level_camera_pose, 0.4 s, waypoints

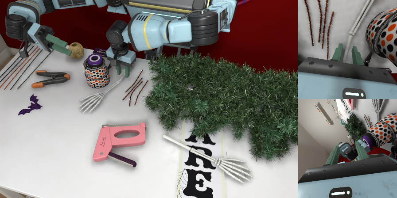R -305 558 697, 91 20 -37, -5 92 38, 50. L -114 739 754, 0 100 0, -90 0 43, 30. Camera 762, 0 77 63, 100 0 0
R424639424591520463495592538050 L471685438500600500410500543030

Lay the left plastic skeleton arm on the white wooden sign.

R424639424591520463496592539050 L471687438501600500409501542030
